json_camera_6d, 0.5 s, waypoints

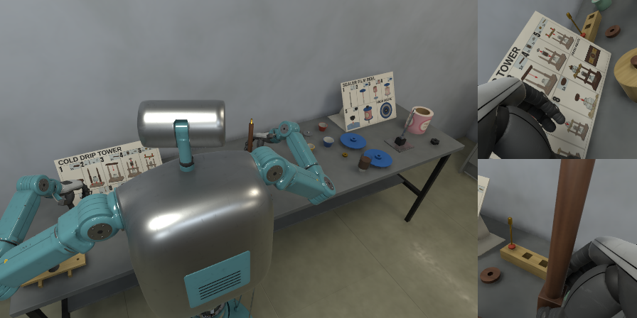R 48 -23 1367, -47 82 33, -53 -56 63, 21, tips 15 27 124, 21 63 125, 5 64 125. L -595 166 1142, -2 75 66, -26 63 -73, 45, tips 15 -17 125, 21 -77 126, 4 -77 125. Base. Camera 1104, 2 -76 -65
{"right": {"position": [0.048, -0.023, 1.367], "rotation": [-0.706, -0.125, -0.697, -0.527, -0.565, 0.635], "gripper": 0.021, "thumb": [0.015, 0.027, 0.124], "index": [0.021, 0.063, 0.125], "middle": [0.005, 0.064, 0.125]}, "left": {"position": [-0.595, 0.166, 1.142], "rotation": [0.964, 0.187, -0.188, -0.265, 0.632, -0.728], "gripper": 0.045, "thumb": [0.015, -0.017, 0.125], "index": [0.021, -0.077, 0.126], "middle": [0.004, -0.077, 0.125]}, "base": [0.000, 0.000, 0.000]}

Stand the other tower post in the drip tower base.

{"right": {"position": [0.091, 0.033, 1.373], "rotation": [-0.703, -0.122, -0.700, -0.535, -0.558, 0.635], "gripper": 0.007, "thumb": [0.016, 0.042, 0.120], "index": [0.021, 0.054, 0.122], "middle": [0.005, 0.059, 0.123]}, "left": {"position": [-0.594, 0.167, 1.142], "rotation": [0.964, 0.188, -0.187, -0.265, 0.631, -0.729], "gripper": 0.045, "thumb": [0.016, -0.017, 0.125], "index": [0.021, -0.077, 0.126], "middle": [0.004, -0.077, 0.126]}, "base": [0.000, 0.000, 0.000]}
